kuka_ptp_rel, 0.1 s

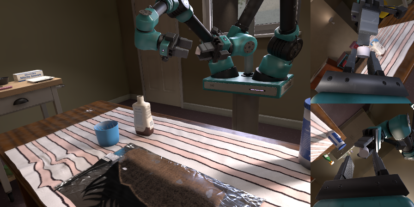R joints -12 50 65 49 91 -79, 648 10 326, -44 84 -31, -83 -24 51, 50. L joints -17 32 132 -15 -61 114, 622 63 308, 84 -54 -5, -35 -48 -80, 31. Camera 1365 534 394, -66 -69 -31, -69 71 -10

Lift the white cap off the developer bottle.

R: PTP_REL {A1 -0.21, A2 -0.04, A3 0.42, A4 0.09, A5 -0.39, A6 -0.16}
R: GRIP(44.4)
L: GRIP(25.0)
